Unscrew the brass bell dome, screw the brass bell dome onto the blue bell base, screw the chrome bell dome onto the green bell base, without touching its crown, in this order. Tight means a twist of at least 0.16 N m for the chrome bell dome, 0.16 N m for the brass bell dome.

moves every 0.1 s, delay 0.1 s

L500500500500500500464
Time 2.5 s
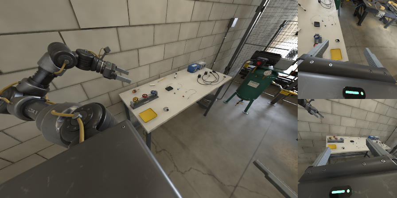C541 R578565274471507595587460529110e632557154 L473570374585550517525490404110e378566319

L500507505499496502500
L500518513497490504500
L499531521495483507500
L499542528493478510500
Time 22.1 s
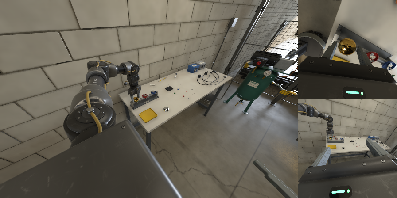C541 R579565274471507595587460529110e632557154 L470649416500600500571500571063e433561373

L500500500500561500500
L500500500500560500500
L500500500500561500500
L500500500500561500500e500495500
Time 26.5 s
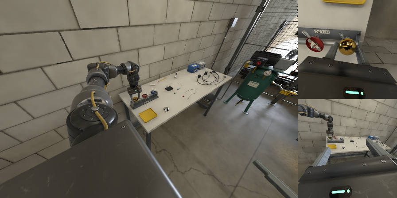C541 R579565274471507595587460529110e632557154 L470649416500600500410500457054e433564373

L500500500500515500510
L500500500500532500508
L500500500500548500500
L500500500500556500500
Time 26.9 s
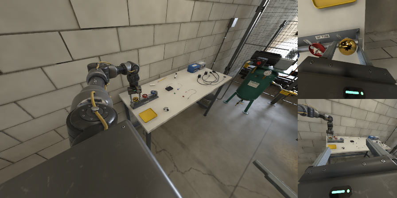C541 R578565274471507595587460529110e632557154 L470649416500600500401500485062e433564372

L500500500500560500500e500495500
L500500500500561500500
L500499500500561500500
L500500499500560500500
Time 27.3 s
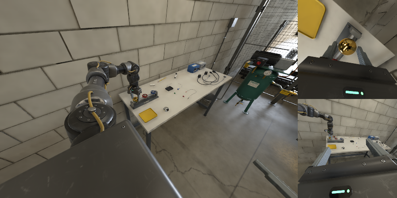C541 R578565274471507595587460529110e632557154 L470649416500600500422500562062e433562373

L500500500500560500500
L500500500500561500500
L500500500501560500500
L500500500501560500500
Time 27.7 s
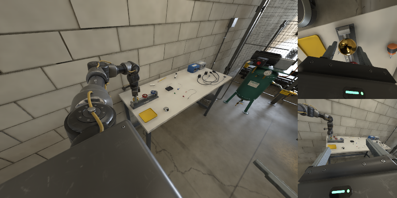C541 R579565274471507595587460529110e632557154 L470649416500600500495500600062e433562373

L500499500500560500500
L500499500500561500500
L500500500500561500500e500496500
L500500500500561500500
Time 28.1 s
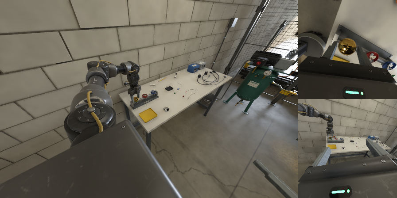C541 R579565274471507595587460529110e632557154 L470649416500600500571500570062e433562373

L501500499500560500500
L500500499500560500500
L500500500501560500500
L500499500501561500500
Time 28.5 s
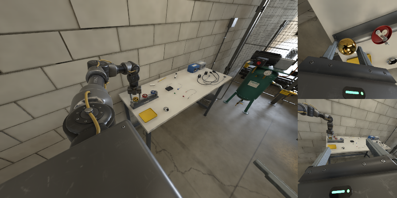C541 R579565274471507595587460529110e632557154 L470649416500600500600500494062e433561373

L500500500500561500500
L500500500500560500500
L500500500500560500500e501495501
L500500500500560500500
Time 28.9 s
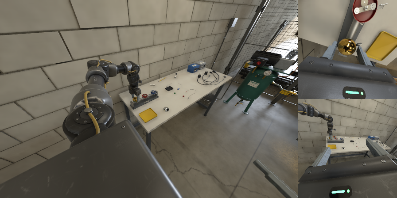C541 R579565274471507595587460529110e632557154 L470649416500600500562500421062e433560373

L500499500500560500500
L499500500500559500500
L499500500500553500500
L500500500500541500488
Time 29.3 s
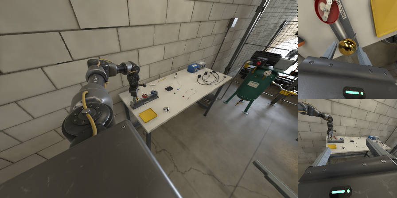C541 R579566274471507595587460529110e632557154 L470650416500600500484500401062e433559373

L501499500500510500500
L501499500500479500500
L500500500500456500500
L500500500500444500493
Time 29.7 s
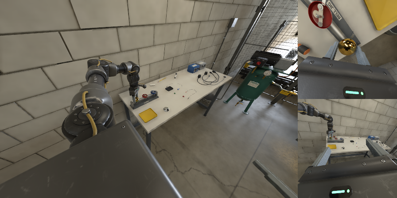C541 R579566274471507595587460529110e632557154 L470650416500600500481500402054e433560373

L500500500500440500500
L500500500500439500500
L500500500500439500500e500499501
L500500500500439500500
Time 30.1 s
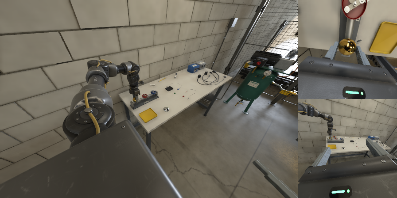C541 R579566274471507595587460529110e632557154 L470650416500600500559500420054e433561373

L500500500500439500500
L500500500500439500500
L500500499500440500500
L500500499500439500500
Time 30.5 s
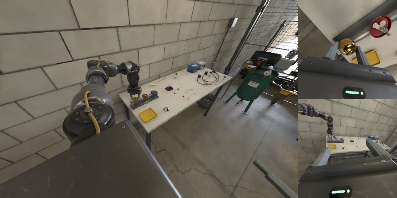C541 R579565274471507595587460529110e632557154 L470649416500600500600500491054e433560373

L500500499500439500500
L500500499500439500500
L500500499500439500500
L501500499500439500500e501498501
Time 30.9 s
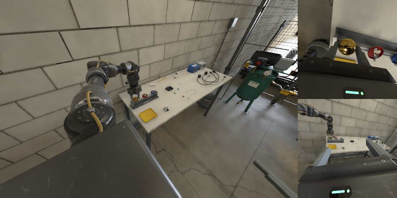C541 R579565274471507595587460529110e632557154 L470649416500600500573500569054e433561373

L501500500500440499500
L501500500500439499500
L501500500500439499500
L500500500500439500500
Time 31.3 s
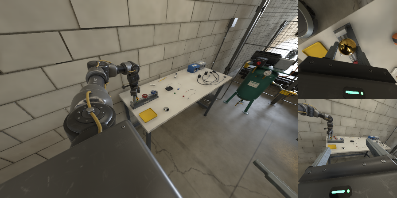C541 R579565274471507595587460529110e633557154 L470649416500600500497500600054e433561373

L500500500500440500500
L500500500500439500500
L501500500500440500500
L501500500500439500500
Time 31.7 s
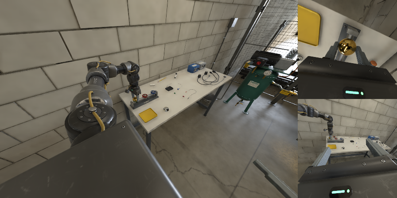C541 R579565274471507595587460529110e632557154 L470649416500600500423500564054e433562373

L500500500500439499500
L500500500500440499500
L500500500500447500500e499498499
L500500500500456500500
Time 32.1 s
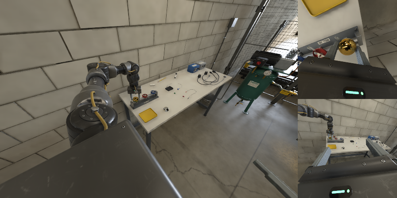C541 R579565274471507595587460529110e632557154 L470649416500600500401500487054e432563372

L500500500500474500500
L500500500500490500500
hold
hold
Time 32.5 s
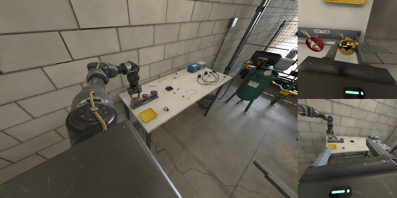C541 R578565274471507595587460529110e632557154 L470649416500600500410500457054e432563373

L500500500500515500510
L500501500500532500508
L500501500500548500500
L500501500500556500500
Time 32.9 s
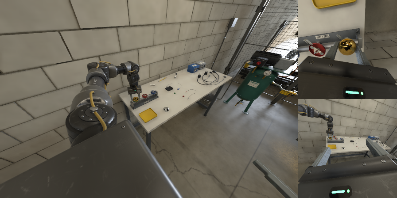C541 R578565275471507595587460529110e632557154 L470649416500600500401500484061e432563373

L500500500500560500500
L500499500500560500500
L500499500500561500500
L500500500500561500500
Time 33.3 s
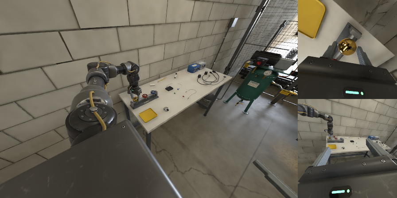C541 R578565274471507595587460529110e632557154 L470649416500600500421500562062e432563373

L500500500500560500500e501496501
L500500500500561500500
L500500500501561500500
L500500499501560500500
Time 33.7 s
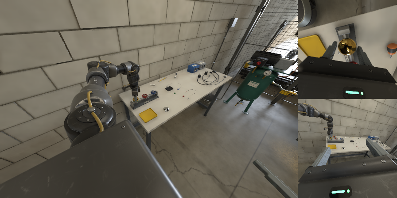C541 R579565274471507595587460529110e632557154 L470649416500600500495500600062e433562373

L500500500500560500500
L500500500500561500500
L500500500500561500500
L500499500500560500500
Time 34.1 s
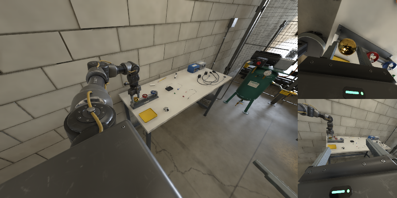C541 R579565274471507595587460529110e632557154 L470650416500600500571500570062e433562373

L500499500500560500500
L500500500501561500500e499495500
L500500500501561500500
L500500499500561500500
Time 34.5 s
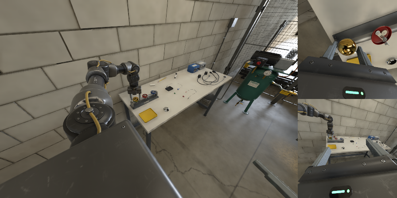C541 R579565274471507595587460529110e632557154 L470650416500600500600500494062e433561373

L500500499500561500500
L500500500500561500500
L500500500501561500500
L500500500500560500500
